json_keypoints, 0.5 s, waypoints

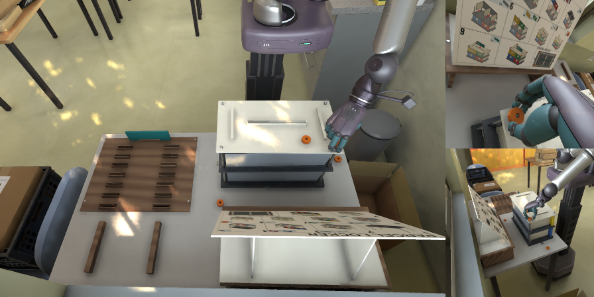R 414 187 257, -1 0 -100, 75 -66 -1, 19, tips 16 29 124, 24 64 126, 6 62 125, -10 41 59, -21 40 53. Base. Camera 887 -115 917, -57 -7 -82, -3 100 -6
{"arm": {"points": [415.4, 186.8, 377.0, 399.2, 199.9, 257.2, 428.8, 173.8, 256.9], "thumb": [15.6, 28.6, 124.1], "index": [23.7, 63.6, 125.5], "middle": [5.7, 62.4, 125.1], "ring": [-9.6, 40.5, 58.5], "little": [-21.2, 40.3, 53.2]}, "base": [0.0, 0.0, 0.000]}

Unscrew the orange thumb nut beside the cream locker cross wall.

{"arm": {"points": [415.8, 187.4, 377.7, 404.7, 181.1, 257.7, 426.5, 193.2, 257.7], "thumb": [15.0, 48.2, 118.3], "index": [21.9, 53.7, 122.6], "middle": [5.7, 55.5, 121.9], "ring": [-10.6, 42.1, 56.3], "little": [-21.4, 41.7, 51.3]}, "base": [-0.1, 0.0, 0.000]}
